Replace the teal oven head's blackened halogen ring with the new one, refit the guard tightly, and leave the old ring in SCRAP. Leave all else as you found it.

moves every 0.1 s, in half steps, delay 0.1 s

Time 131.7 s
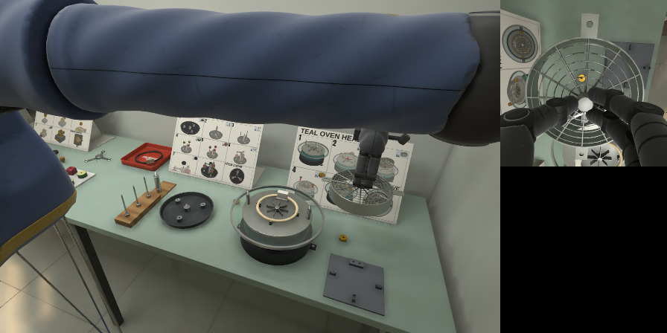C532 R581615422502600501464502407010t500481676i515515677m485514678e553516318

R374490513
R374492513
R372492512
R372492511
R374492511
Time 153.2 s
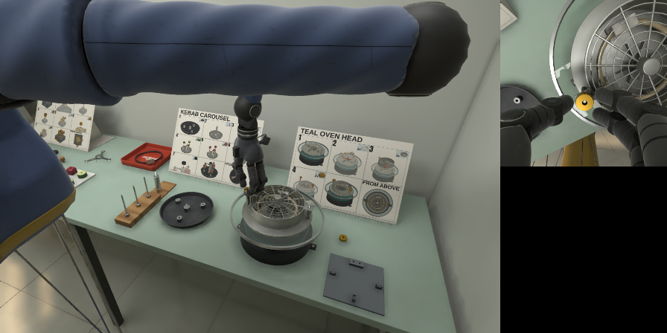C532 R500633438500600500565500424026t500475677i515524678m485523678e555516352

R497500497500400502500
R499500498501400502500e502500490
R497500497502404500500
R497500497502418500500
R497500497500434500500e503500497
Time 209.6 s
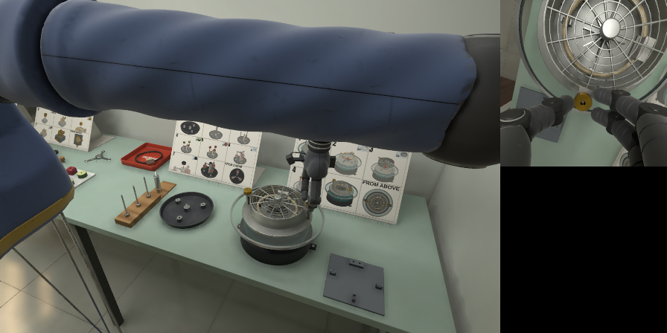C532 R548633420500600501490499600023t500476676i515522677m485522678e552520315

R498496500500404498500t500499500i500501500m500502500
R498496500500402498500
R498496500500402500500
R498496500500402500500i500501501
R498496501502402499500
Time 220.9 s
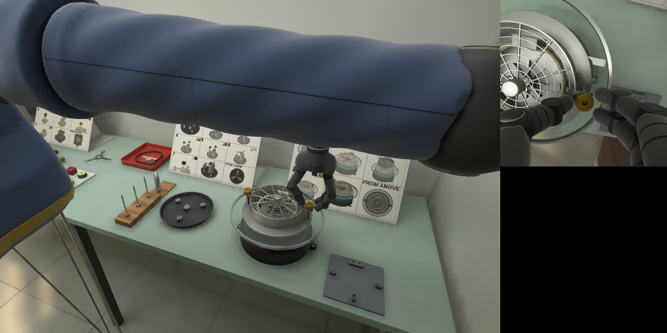C532 R548634420501600500598499478026t500475676i515524678m485524678e552523315

Rt500501500i500498500m500499500
R496498499500504500500t500505500i500494500m500495500
R496498499500506502500
R496496499500508502500t500505500i500494500m500495500
R496496499500510500500t500499500i500494500m500495500
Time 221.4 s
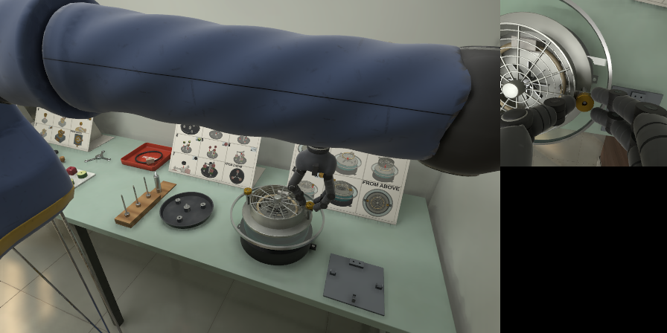C532 R548634420500600500597500474018t500478677i515518678m485519678e552523316

R496498499500512500500t500499500i500494500m500495500
R496498499500514500500t500502499i500498499m500499500
R496498499500522500500t500507498i500496498m500498499
R496498499500536500500t500510497i500494497m500495498
R496498499500558498500t500511496i500492496m500492496
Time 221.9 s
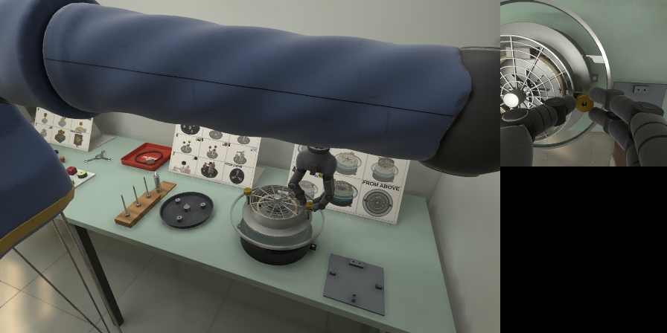C532 R548634420499600500590500456014t500480676i515515678m485518678e552523316

R496498499500578498500i500492497m500491497
R498498500500588500500i500492497
R498498500500592500500
R498498500500594500500
R498498500500594500500m500491497
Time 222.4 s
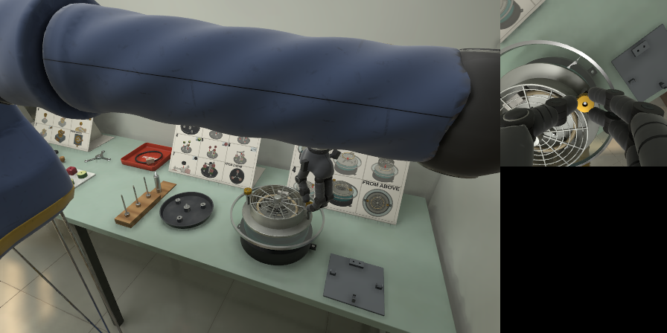C532 R548634420500600500531500405013t500481676i515515678m485517678e552523315

R498498500498592500500
R498498500498592500500
R498498500500592498500e501494502
R498496500500592498500
R498496500500594500500
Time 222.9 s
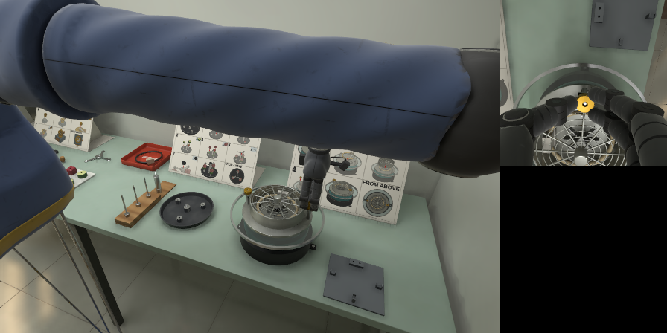C532 R549634420500600500449500414013t500481676i515515678m485517678e552523315

R498498500500594500500
R498498500500592500500
R498496500498592500500
R498496500498592500500
R498498500500592500500
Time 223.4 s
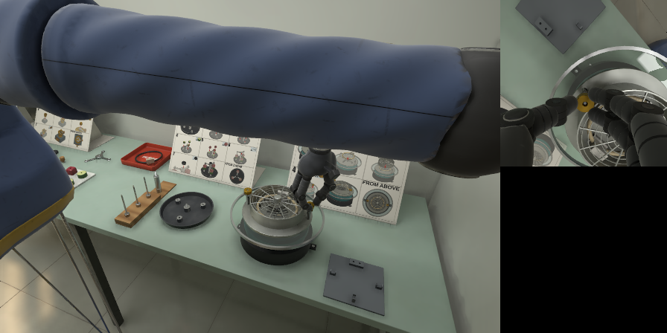C532 R549634420500600500402500483013t500481676i515515678m485517678e552523315

R496496499500592498500
R496496499500592498500
R498498500500592500500
R498498500500592500500
R498496500500594500500
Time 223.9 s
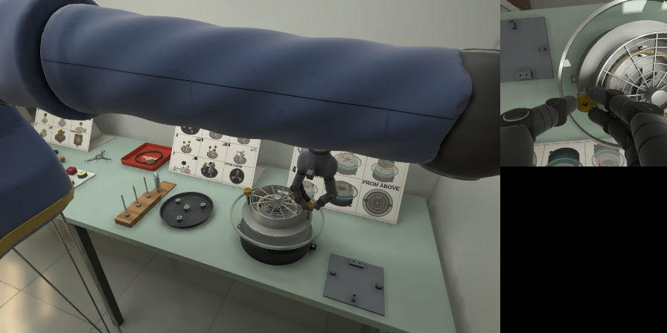C532 R549634419500600500417500556013t500481676i515515678m485517678e552523315

R498496500500594500500
R498498500500592500500e501494502
R498498500498592500500
R498496500498592500500
R498498500500592498500
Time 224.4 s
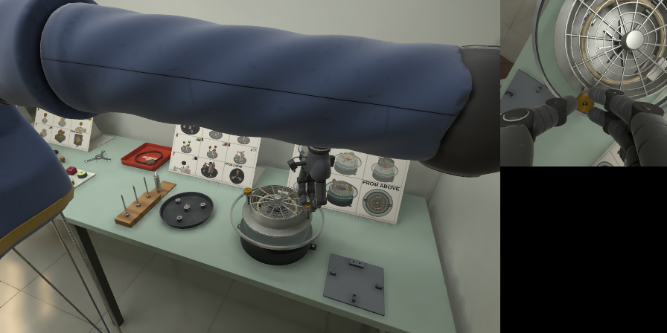C532 R548634419499600500497500600013t500480676i515515678m485517678e552523315

R498498500500592498500
R498496500500592500500
R498496500500592500500
R498496500500592498500
R498498500499582498500
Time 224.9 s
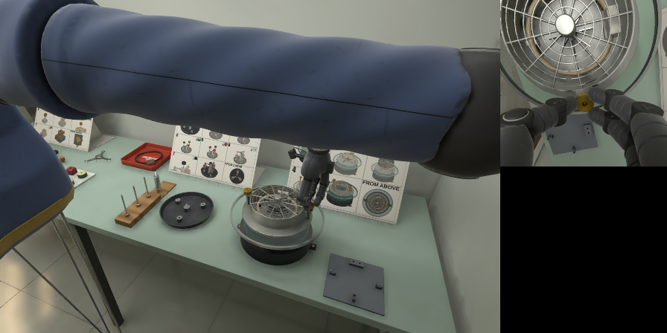C532 R548634420500600500573500568013t500480676i515515678m485517678e552523315

R498498500500568500500
R499496498500542500500
R499496498500518500500
hold
hold
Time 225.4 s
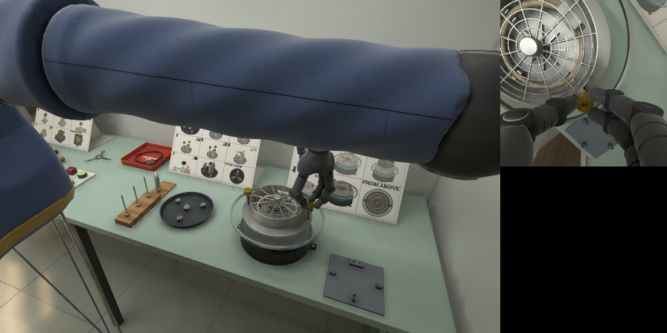C532 R548634420499600500592501540013t500480676i515515678m485517678e552523315

R497496497500490498500t500507498i500496499m500494498
R497496497501480496500t500502500i500499500m500499500
R499494498500462498500t500499500i500501500m500501500
R499492498500442500500t500498500i500502500m500503500
R499492498500422500500t500497499i500503499m500504499
